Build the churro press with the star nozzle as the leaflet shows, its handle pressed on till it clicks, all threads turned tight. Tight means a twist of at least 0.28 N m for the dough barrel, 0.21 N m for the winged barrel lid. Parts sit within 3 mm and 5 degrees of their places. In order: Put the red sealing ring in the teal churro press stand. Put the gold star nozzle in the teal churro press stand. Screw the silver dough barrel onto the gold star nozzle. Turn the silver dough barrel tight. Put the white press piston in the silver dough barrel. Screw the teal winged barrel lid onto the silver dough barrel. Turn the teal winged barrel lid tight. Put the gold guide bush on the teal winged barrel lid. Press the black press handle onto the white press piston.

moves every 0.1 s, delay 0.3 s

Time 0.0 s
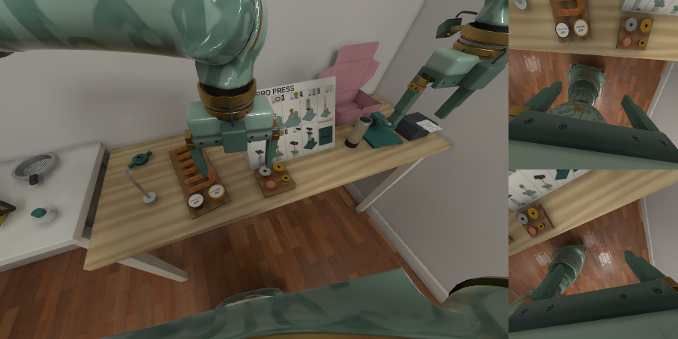C552 R591556332501600501598499519110e629516272 L491563301500600501598500519110e421505287

hold
L492500498
L480500496
R499499499 L465499493
L452498490500499500500
L444496488e447505474
L439494487500498500500e445507467
L438493487
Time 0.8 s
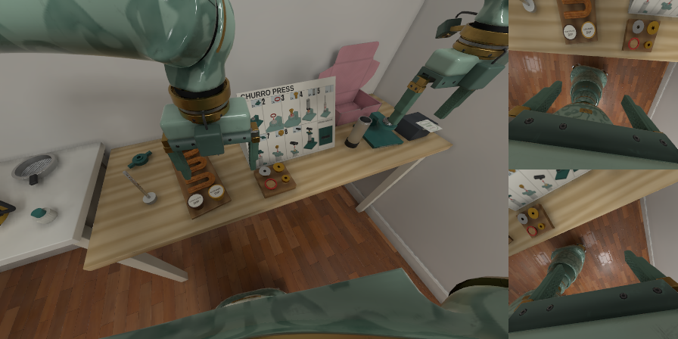C552 R591556332501600501598499519110e629516272 L481562299500600501598500519110e413505284

L437491488499498501500
L437491489499497501500
L437490490499497501500
L437491490499498501500
L437491492
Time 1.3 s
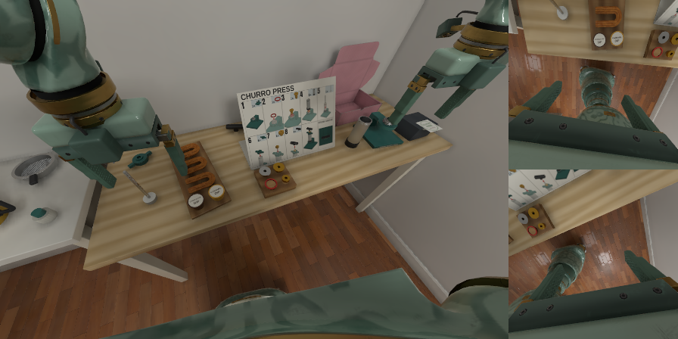C552 R591556332501600501598499519110e629516272 L450559292501600501597499522110e386508266

L439492494500499501500
L444493495
L453495497
L464498499
L478499500
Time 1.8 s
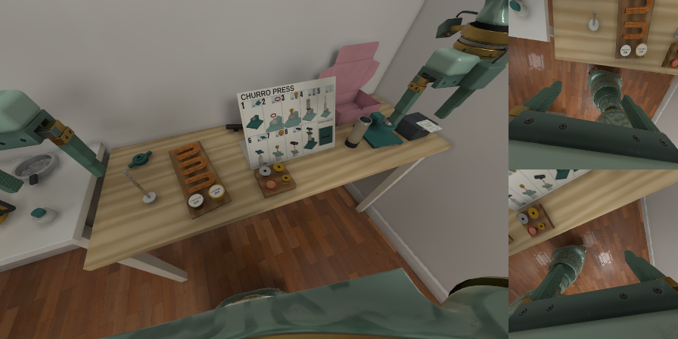C552 R591556332501600501598499519110e629516272 L419555288501600501597499525110e369516240

L490499500
hold
hold
hold
B502498501
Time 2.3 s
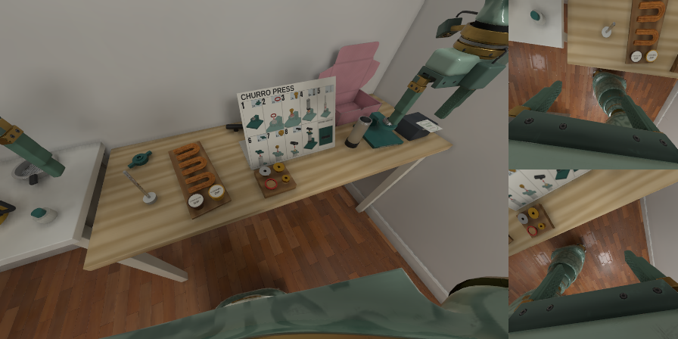C552 R591556332501600501598499519110e629516272 L405554287501600500597499525110e366520231

B505491504
B511482509
B517473513
B522466517
B525460520
B527456522
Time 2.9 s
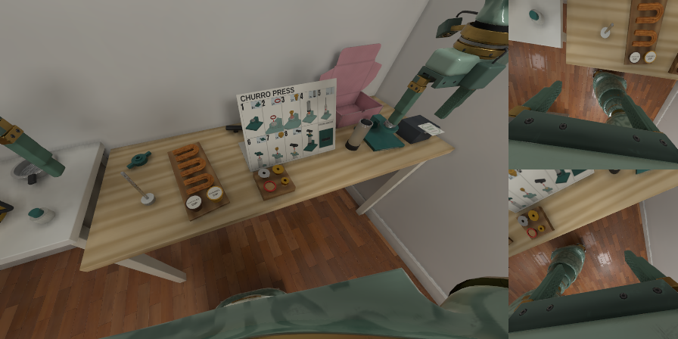C552 R591555332501600501598499519110e629516271 L405554287500600501597500525110e365520231

B529455522
B529455522
B529455522
B526459521
B523464518
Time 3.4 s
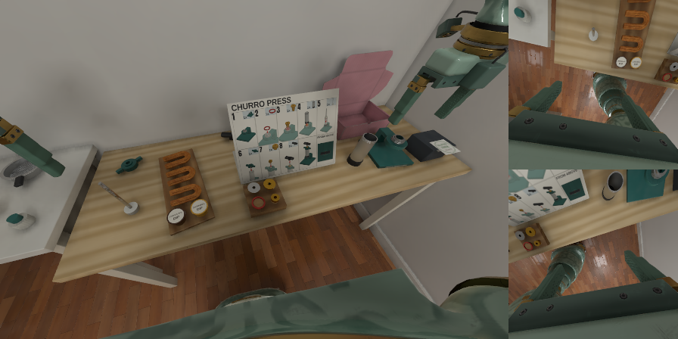C552 R591556332501600501598499519110e627516269 L405554287500600500597500525110e363520230

B518471514
B513479510
B507488506
hold
hold
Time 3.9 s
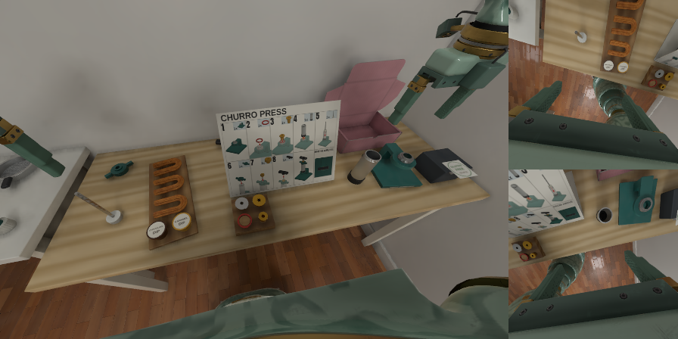C552 R591556332501600501598499519110e628516270 L405554287500600500597500525110e364520230

hold
hold
hold
hold
hold
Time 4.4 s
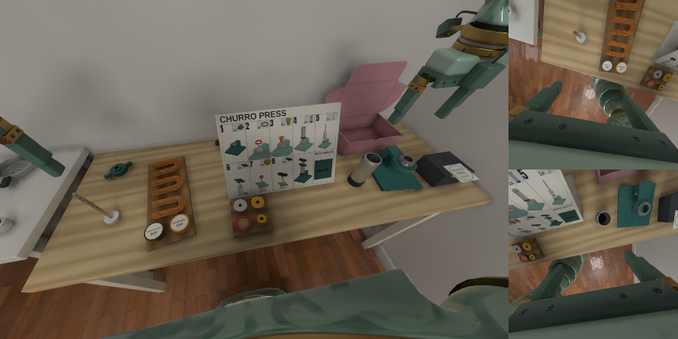C552 R591556332501600501598499519110e629516272 L405554287500600500597500525110e366520231

R487504497500500500460e498501505
R473510496500499501460e496504511
R457517494500496501460e493506518
R448522492500493500489
R442526489500490500500
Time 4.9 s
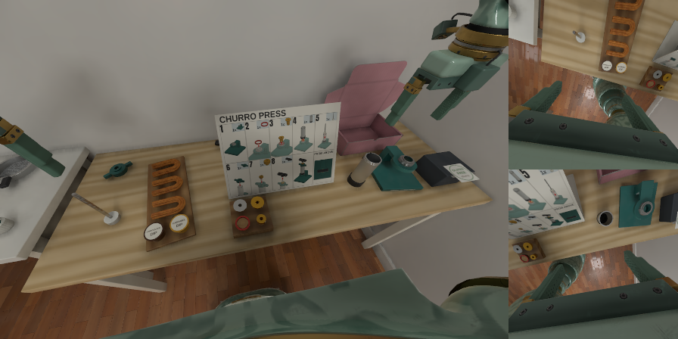C552 R587557331501600501598499519093e629517273 L405554287500600500597500525110e366520231

R439527488500487501500
R439529487500486501500
R440529486500485501500
R441530484500485501500
R442532483500485501500
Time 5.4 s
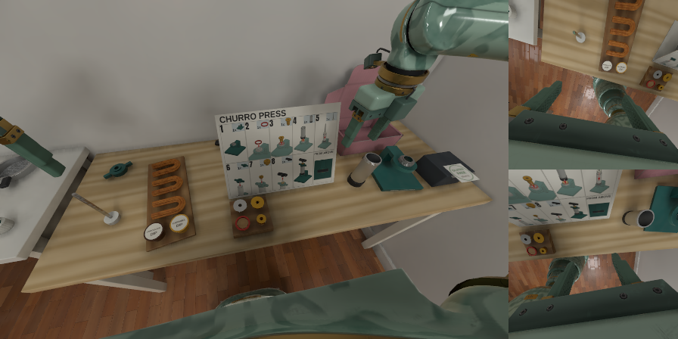C552 R562568327501600500595499532066e621515285 L405554287500600500597500525110e366520231

R444533481500485501500
R445535479500485501500
R447537477500486501500
R450539476500486501500
R452541475500488501500
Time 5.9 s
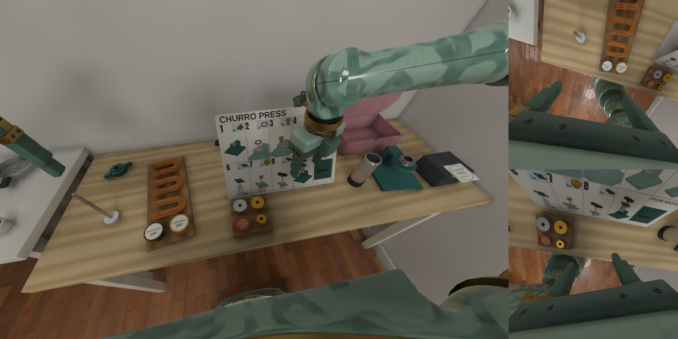C552 R529587318501600500581499558066e601514304 L405554287500600500597500525110e366520231

R453542476500490501500
R455541479501494501500
R459538483
R468532488
R478524494
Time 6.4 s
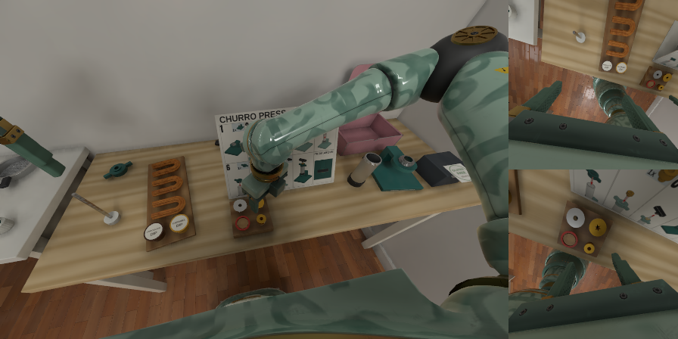C552 R506606306501600499568500573066e573525317 L405554287500600500597500525110e366520231

R489513498
hold
R500500500
hold
R500501500
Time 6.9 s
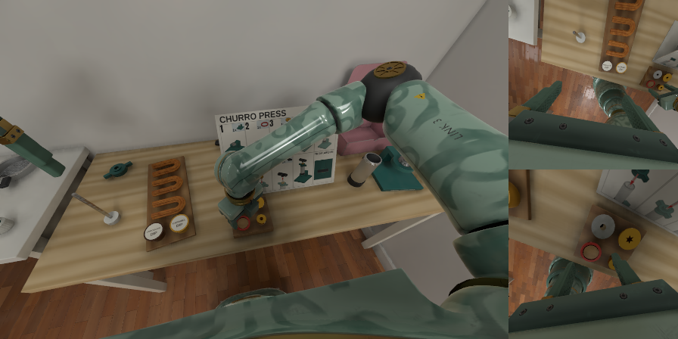C552 R491620301500600500567500574066e555536319 L405554287500600500597500525110e366520231

R499508499
R497516499
R497518499
R498517499
R499514499
R500512499
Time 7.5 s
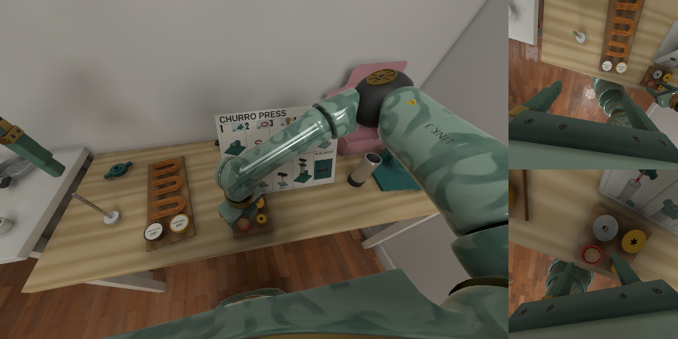C552 R490625300500600500567500575066e554538319 L405554287500600500597500525110e366520231

R501508499
R501506500
hold
hold
hold
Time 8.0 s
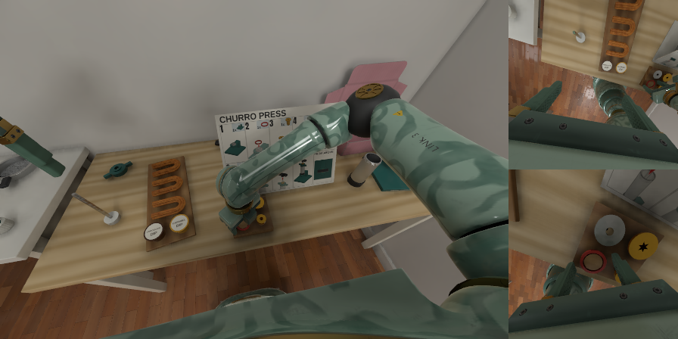C552 R490631300500600500567500575066e553544319 L405554287500600500597500525110e366520231

hold
R500500500500500500477
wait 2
R500499499
R500497499
R501486500500500500497
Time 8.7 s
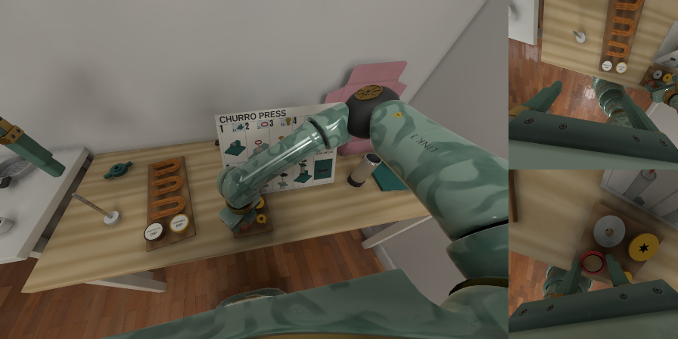C552 R490632300500600500567500575046e553544319 L405554287500600500597500525110e366520231

R505473502
R517463507500500500497
R532459513500500499497
R544461520500500500497
R551466524499500500497
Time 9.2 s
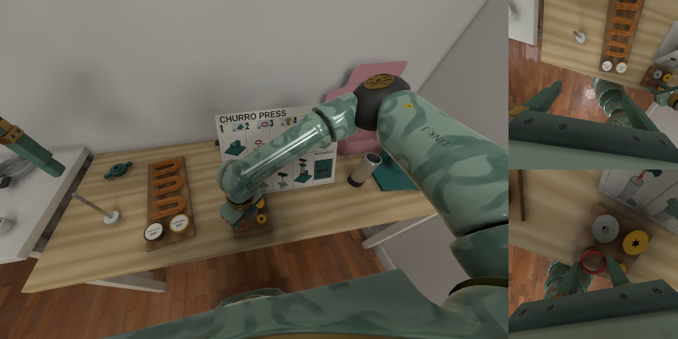C552 R492624301500600500567500575046e554540319 L405554287500600500597500525110e366520231

R555471528499500500497
R556475529500500499497
R557478531500500499497
R558480531500500499497
R559483532500500499497
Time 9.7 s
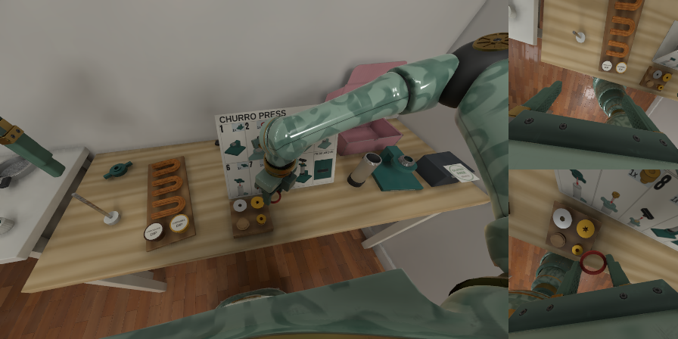C552 R516606313499600500567501575046e581526316 L405554287500600500597500525110e366520231

R559486532500500499497
R560488532500500499497
R561490532500500499497
R562493530500500499497
R563496529500500499497
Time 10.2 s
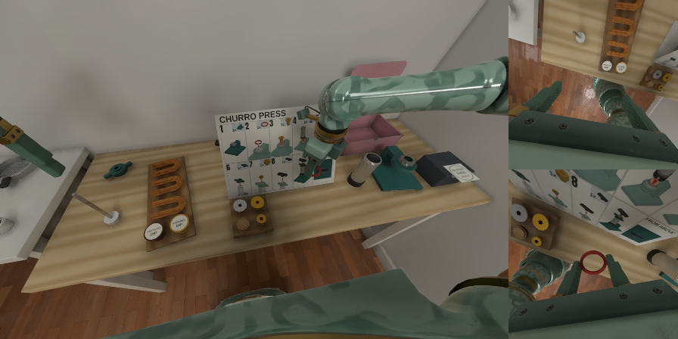C552 R545597330499600500567500575046e608524302 L405554287500600500597500525110e366520231

R564498527500500499497
R564500526500500499497
R566503523
R566506521
R567509518
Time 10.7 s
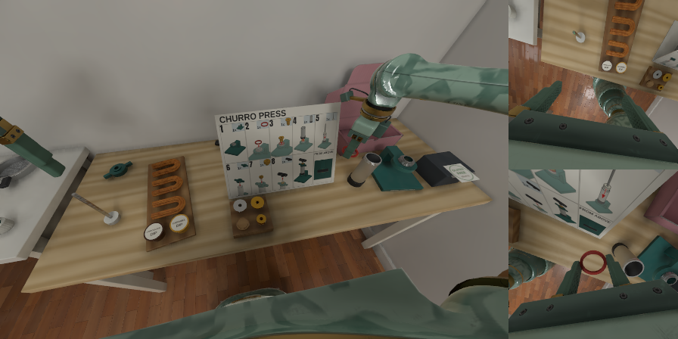C552 R574594343500600500566501575046e621529289 L405554287500600500597500525110e366520231

R567511515
R568513511
R568515508e500506499
R564517504501500499500e498504504
R558518502
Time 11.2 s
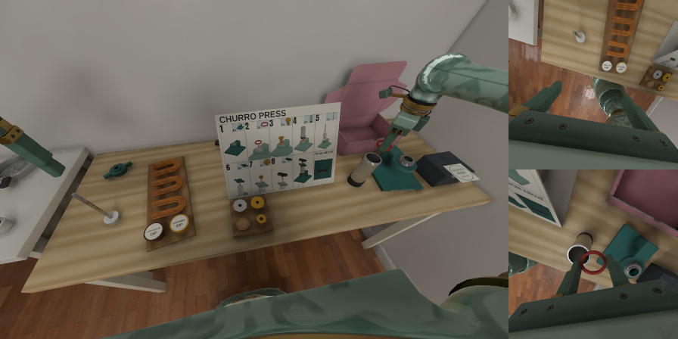C552 R607597354500600499566501575046e625533284 L405554287500600500597500525110e366520231

R546516500
R533513498
R518508498
hold
hold
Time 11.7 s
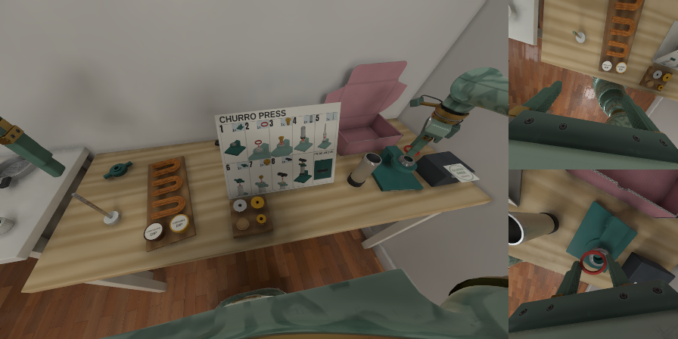C552 R638606357500600500566501575046e623536287 L405554287500600500597500525110e366520231

hold
R500508499
R500516499
R500517499
R501512500
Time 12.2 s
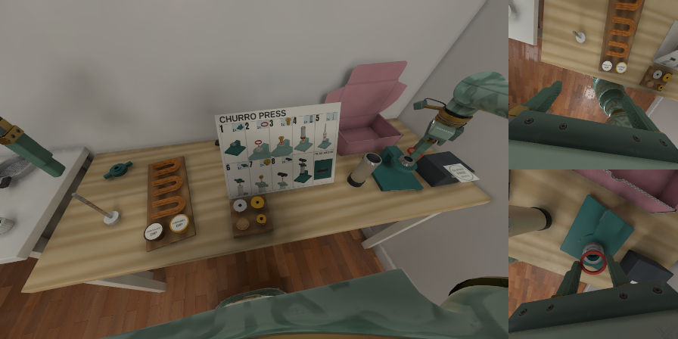C552 R641607356500600500566500575046e623538288 L405554287500600500597500525110e366520231

R500508500
R500507499
R500505499
R500504500
R500502500
